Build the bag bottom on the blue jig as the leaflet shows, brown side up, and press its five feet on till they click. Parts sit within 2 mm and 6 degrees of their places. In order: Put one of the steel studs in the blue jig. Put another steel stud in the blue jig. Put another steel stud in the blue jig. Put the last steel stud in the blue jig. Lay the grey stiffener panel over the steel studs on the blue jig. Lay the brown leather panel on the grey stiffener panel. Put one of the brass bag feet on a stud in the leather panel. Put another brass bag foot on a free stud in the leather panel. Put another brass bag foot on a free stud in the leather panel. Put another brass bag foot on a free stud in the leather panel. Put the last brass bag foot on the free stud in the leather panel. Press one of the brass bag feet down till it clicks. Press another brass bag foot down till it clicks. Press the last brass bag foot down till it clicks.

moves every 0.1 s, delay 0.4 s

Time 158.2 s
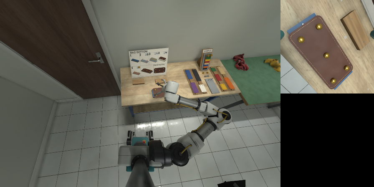C564 R557702358504591542584474548175t500404699i583548699m417548700e631656282

hold
hold
hold
hold
hold
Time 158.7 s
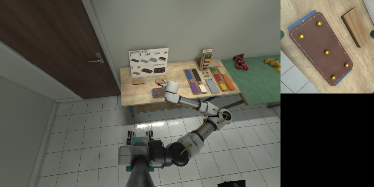C564 R558702357505591541584474548175t500404699i583548699m417548700e631655282

hold
hold
hold
hold
hold
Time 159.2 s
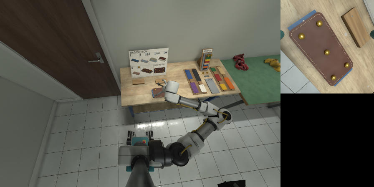C564 R558702357505591541584474548175t500404699i583548699m417548700e631655282

done
